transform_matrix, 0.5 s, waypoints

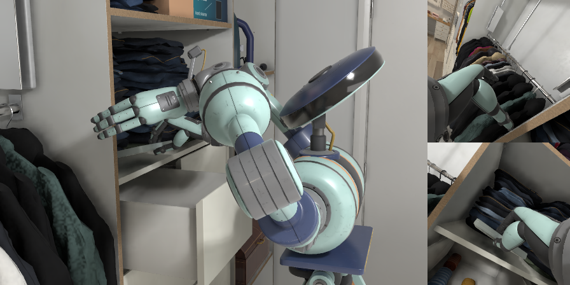R 433 110 54, 74 5 -67, 68 0 74, 1, tips 16 38 124, 20 55 125, 4 55 124, -12 52 121. L 387 345 161, 89 -18 -41, -19 -98 1, 96, tips 15 12 123, 21 -106 124, 4 -106 125, -13 -107 122. Camera -152 1202 291, 36 -92 -18, -93 -36 -1
right matrix: -0.036 0.676 0.736 0.433 0.999 -0.004 0.053 0.110 0.039 0.737 -0.675 0.054; gripper: 0.001; thumb: 0.016 0.038 0.124; index: 0.020 0.055 0.125; middle: 0.004 0.055 0.124; ring: -0.012 0.052 0.121
left matrix: 0.407 -0.193 0.893 0.387 -0.066 -0.981 -0.182 0.345 0.911 0.015 -0.412 0.161; gripper: 0.096; thumb: 0.015 0.012 0.123; index: 0.021 -0.106 0.124; middle: 0.004 -0.106 0.125; ring: -0.013 -0.107 0.122

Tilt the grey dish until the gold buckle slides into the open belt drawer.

right matrix: -0.170 0.829 0.532 0.373 0.953 0.002 0.301 0.108 0.249 0.559 -0.791 0.102; gripper: 0.000; thumb: 0.019 0.072 0.106; index: 0.019 0.031 0.113; middle: 0.004 0.050 0.122; ring: -0.011 0.048 0.119
left matrix: 0.406 -0.193 0.893 0.386 -0.066 -0.981 -0.182 0.345 0.912 0.015 -0.411 0.161
